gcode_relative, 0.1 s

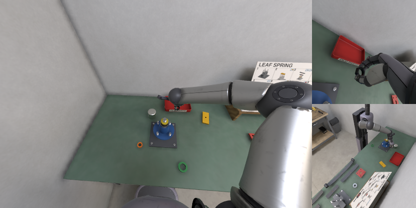R 543 -94 157, -1 0 -100, 88 -48 -1, 21, tips 13 22 104, 20 56 105, 5 56 105, -9 36 47. Base. Head 4 49. Camera 129 4 646, 66 5 -75, 7 -100 0

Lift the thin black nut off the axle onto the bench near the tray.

G91 G1 X5.6 Y-3.8 Z-26.7 A0.0 B0.0 C-11.9 S5.9
